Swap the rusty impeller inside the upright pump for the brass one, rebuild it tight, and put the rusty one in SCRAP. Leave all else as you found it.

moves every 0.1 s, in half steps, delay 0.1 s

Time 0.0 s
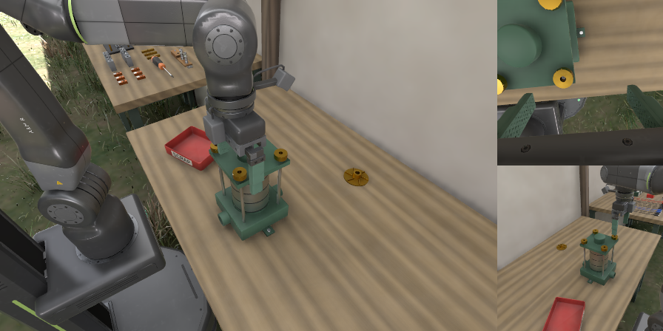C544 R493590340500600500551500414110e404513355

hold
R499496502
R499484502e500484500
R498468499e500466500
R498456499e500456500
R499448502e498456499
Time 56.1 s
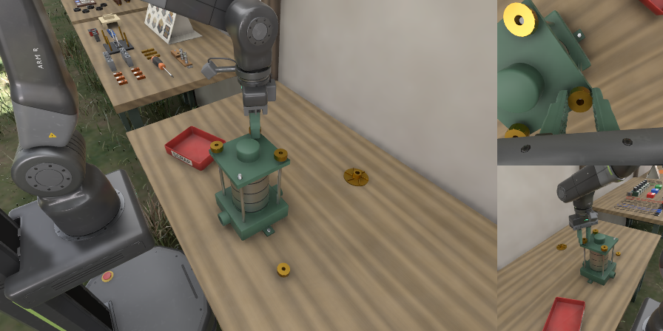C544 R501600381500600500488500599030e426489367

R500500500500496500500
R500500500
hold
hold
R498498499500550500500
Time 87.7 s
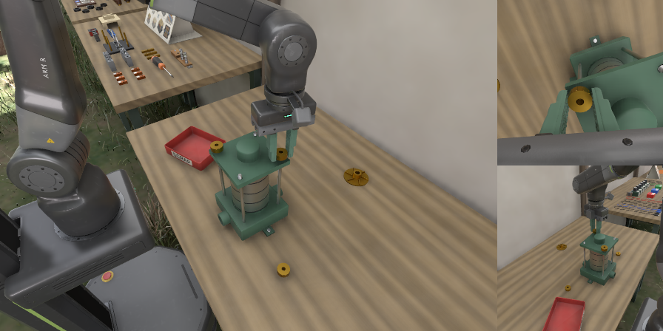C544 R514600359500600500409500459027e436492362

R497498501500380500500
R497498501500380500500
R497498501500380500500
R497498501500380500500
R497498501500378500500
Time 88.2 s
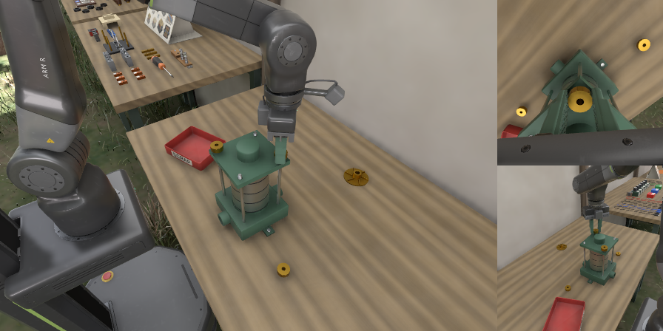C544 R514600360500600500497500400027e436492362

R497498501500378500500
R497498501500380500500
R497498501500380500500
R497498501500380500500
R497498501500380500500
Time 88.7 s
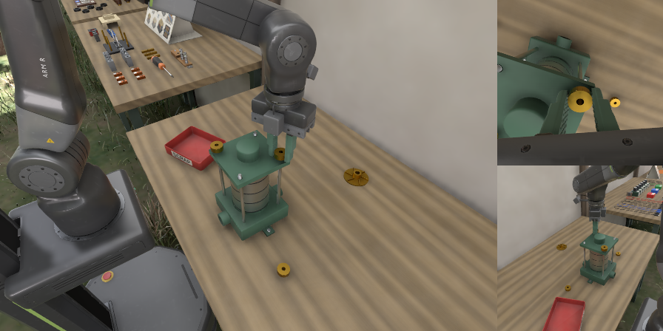C544 R514600360500600500593500464027e436492362

R497498501500380500500
R497498501500380500500
R497498501500380500500
R497498501500380500500
R497498501500380500500
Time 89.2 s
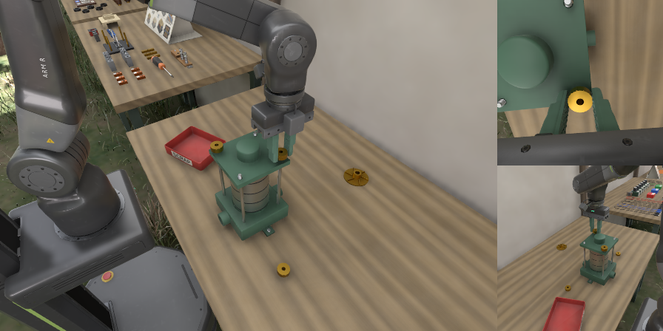C544 R514600360500600500573500568027e436492362

R497498501500380500500
R497498501500388500510
R497498501500428500500
hold
R497498501500496500500
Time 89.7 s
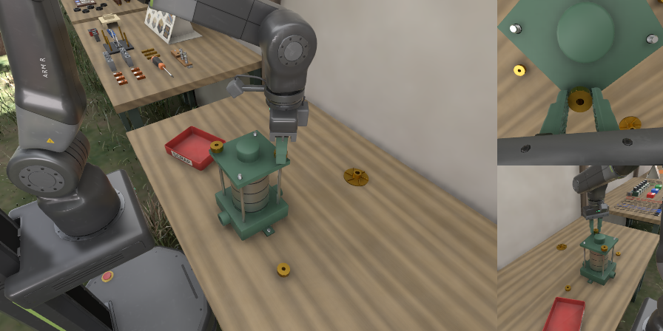C544 R514600360500600500505500600027e436492362

hold
hold
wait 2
R500500500500550500500
R498500499500600500500
R497498501500618500500
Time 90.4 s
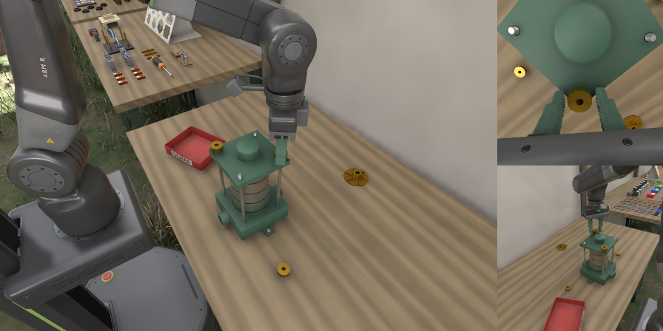C544 R514600360500600500530500595037e436492362

R497498501500620500500
R497498501498620499500
R498498499498620499500
R498498499500620500500
R498500499500620500500
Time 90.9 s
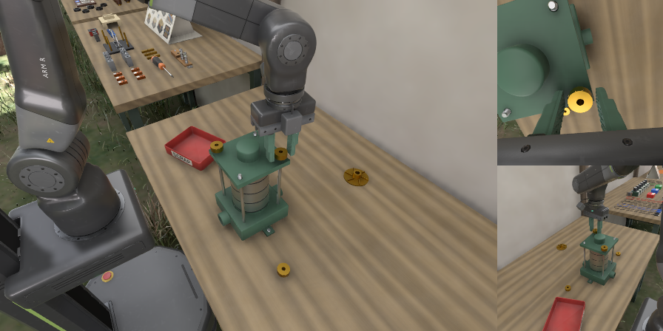C544 R514600360500600500597500526037e436492362

R497500501500620500500
R497498501500620500500
R497498501500620500500
R500498500500620500500
R500500500500620500500
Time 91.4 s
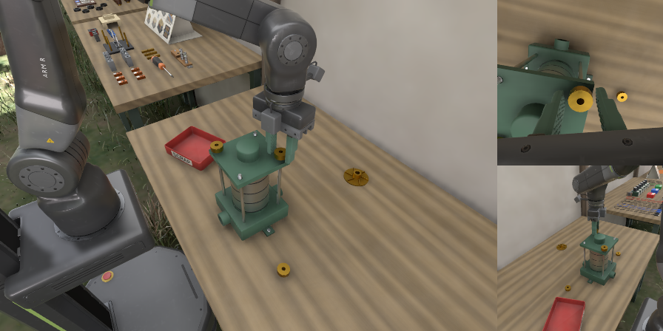C544 R514600360500600500557500418037e436492362

R497500501500620500500
R497498501500620500500
R497498501500620500500
R498498499500620500500
R498500499500620500500
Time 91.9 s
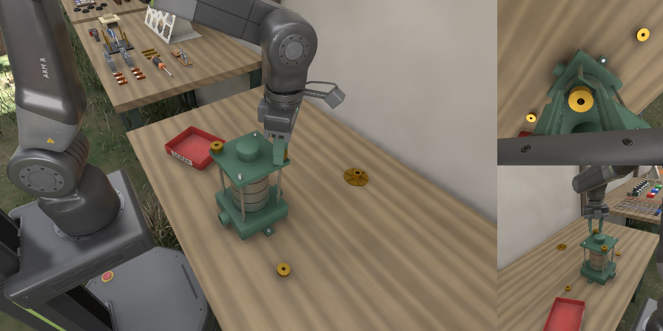C544 R514600360500600500461500408037e436492362

R497498501500620500500
R497498501500620500500
R497498501498620499500
R498500499498622499500
R498500499501622498500
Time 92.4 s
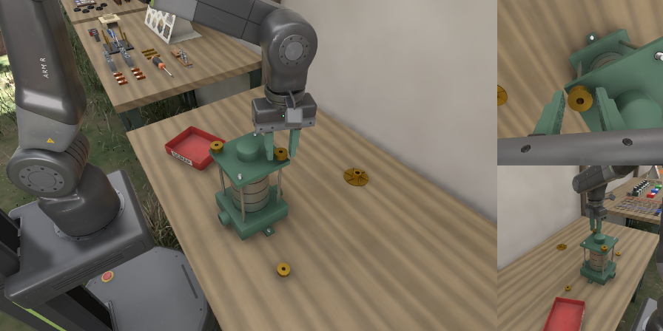C544 R514600360499600500400499495037e436492362

R498498499501620498500
R497498501500620500500
R497498501500612500463
R497500501500570500500
R498498499500526500500
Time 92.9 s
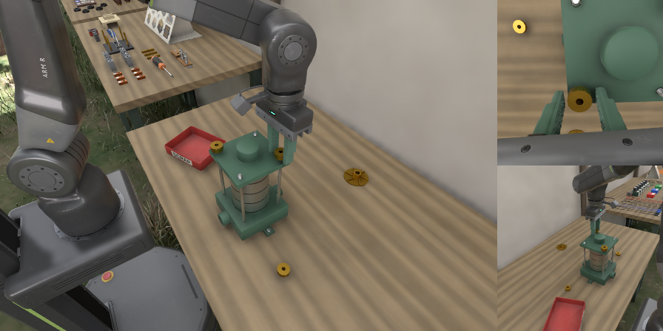C544 R514600360500600500457500590037e436492362

hold
hold
hold
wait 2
R497498501500450500500
R497498501500400500500
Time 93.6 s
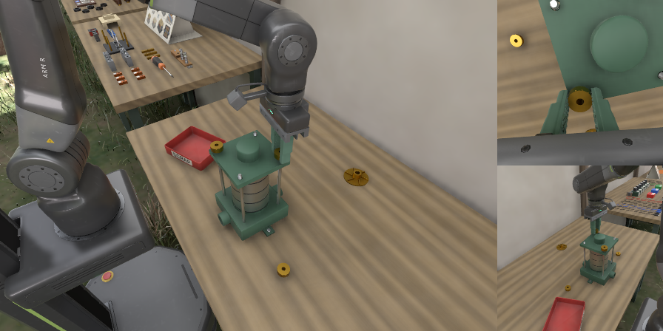C544 R514600360500600500457500590026e436492362

R497498501500380500500
R497498501500380500500
R497498501500380500500
R497498501500380500500
R497498501500380500500
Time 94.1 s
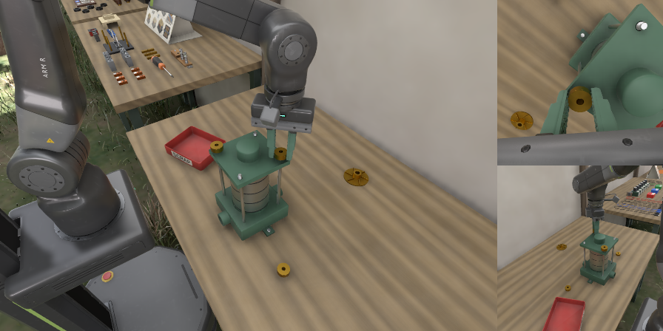C544 R514600360500600500400500503025e436492362

R497498501500380500500
R497498501500380500500
R497498501500380500500
R497498501500380500500
R497498501500378500500
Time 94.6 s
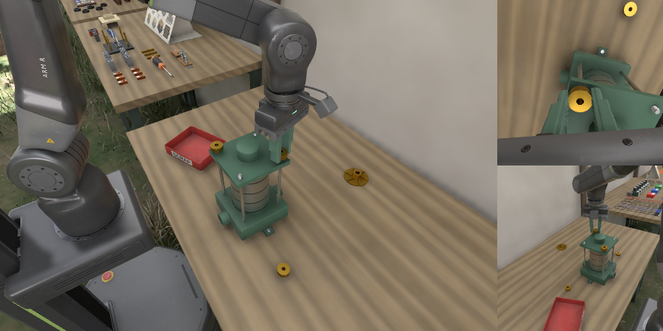C544 R514600360500600500454500411025e436492362

R497498501500378500500
R497498501500380500500
R497498501500380500500
R497498501500380500500
R497498501500380500500
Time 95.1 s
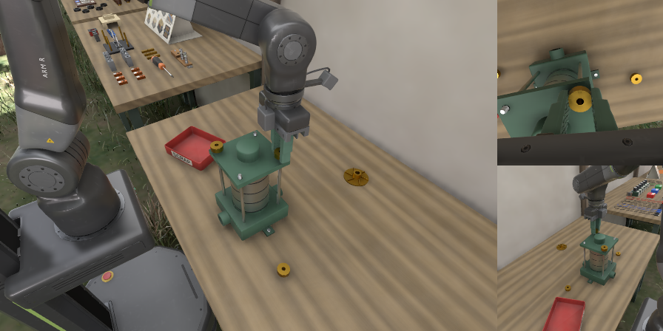C544 R514600359500600500560500420025e435492362

R497498501500380500500
R497498501500380500500
R497498501500380500500
R497498501500380500500
R497498501500380500500
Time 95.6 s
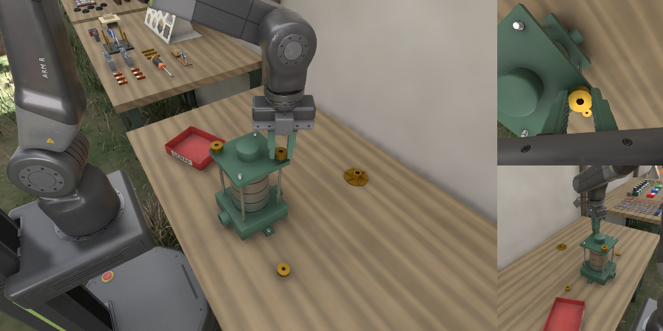C544 R514600359500600500598500519025e436492362

R497498501500380500500
R497498501500378500500
R497498501500378500500
R497498501500388500512
R497498501500430500500
